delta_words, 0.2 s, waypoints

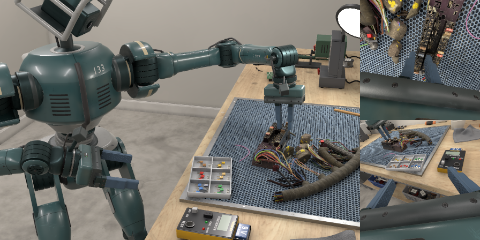R -136 529 883, 93 31 21, 22 0 -98, 110. L 296 572 1194, 5 99 -11, -90 9 43, 21. Camera 636, -1 42 91, 100 3 0

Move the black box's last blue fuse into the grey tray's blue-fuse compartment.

R right 0 tipaway 0 L down 1
